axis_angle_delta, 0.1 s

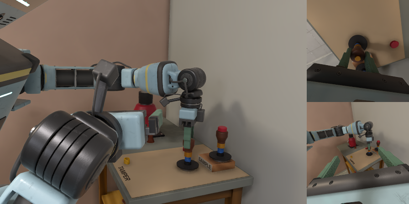R 481 -101 279, 14 99 -9, 99 -13 10, 110. L 636 282 89, 0 0 -100, 27 96 0, 37. Base. Camera 546 -572 416, -3 97 -22, 100 4 2

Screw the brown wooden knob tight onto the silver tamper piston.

right position: 0.0 0.0 0.0
left position: 0.0 0.0 -0.1; rotation: -0.21 -0.06 -0.98 2.4; gripper: 2.5
